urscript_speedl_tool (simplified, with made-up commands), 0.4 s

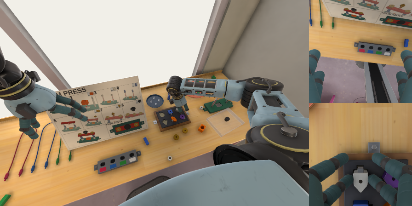R 167 587 422, 33 94 10, 30 0 -96, 33, tips 19 -25 131, 19 24 131, -19 19 129, -19 -19 130. L -285 313 173, 0 100 0, 91 0 42, 112, tips 19 66 131, 19 -66 131, -19 -66 131, -19 66 131. Base. Head -25 52. Camera 632, 0 79 61, 100 0 0

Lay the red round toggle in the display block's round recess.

right: speedl(in_tool([0.002, 0.000, -0.008, 0.00, 0.00, 0.00]), a=5)
right: rq_move(178)
right: set_thumb([0.000, 0.000, 0.000])
right: set_index([0.000, 0.000, 0.000])
right: set_middle([0.000, 0.011, 0.003])
right: set_ring([0.000, -0.014, 0.003])
left: speedl(in_tool([0.000, 0.000, 0.000, 0.00, 0.00, 0.00]), a=5)
left: rq_move(0)
left: set_thumb([0.000, 0.000, 0.000])
left: set_index([0.000, 0.000, 0.000])
left: set_middle([0.000, 0.000, 0.000])
left: set_ring([0.000, 0.000, 0.000])
set_base([0.000, 0.000, 0.000])
set_head([0.00, 0.00])
